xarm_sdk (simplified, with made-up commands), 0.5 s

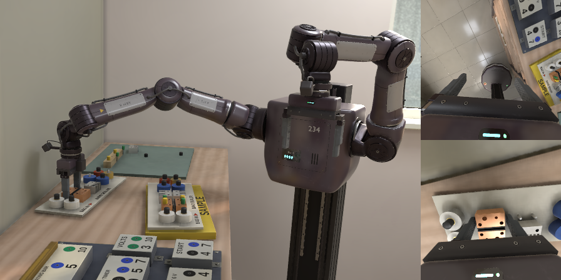R 489 -654 33, 0 0 -100, -93 -36 0, 69. L 494 137 318, 0 0 -100, 0 -100 0, 110. Base. Camera 1520 465 560, -84 -49 -22, -51 86 5
right.set_servo_cartesian([489.2, -653.9, 33.5, 179.9, 0.3, -68.7])
right.set_gripper_position(532)
left.set_servo_cartesian([493.6, 136.6, 318.1, -179.9, 0.1, 0.0])
left.set_gripper_position(850)
base.move(0.0, 0.0, 0.0)

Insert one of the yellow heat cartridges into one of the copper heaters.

right.set_servo_cartesian([469.0, -663.4, 95.9, 180.0, 0.3, -66.5])
right.set_gripper_position(223)
left.set_servo_cartesian([493.6, 137.0, 318.1, -179.9, 0.1, 0.0])
base.move(0.0, -0.1, 0.0)
